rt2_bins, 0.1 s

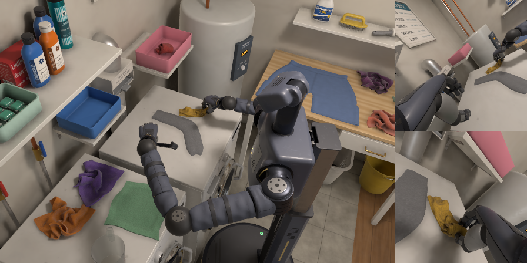R 322 -562 886, 18 -21 -96, 61 -74 27, 12, tips 16 36 122, 21 62 124, 4 64 124, -12 60 121, -28 62 109. L 540 -123 1092, 6 -43 -90, -12 89 -44, 41, tips 15 -19 124, 21 -75 126, 4 -75 126, -13 -75 122, -28 -78 110. Base. Camera 334 937 2224, 1 -70 -71, -100 -8 6

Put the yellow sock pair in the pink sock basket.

0 129 127 129 136 136 128 225 128 128 128 128 128 128 128 128 128 128 128 128 128 128 128 128 128 128 128 128 128 145 128 128 128 128 128 128 128 128 128 128 128 128 128 128 128 128 128 128
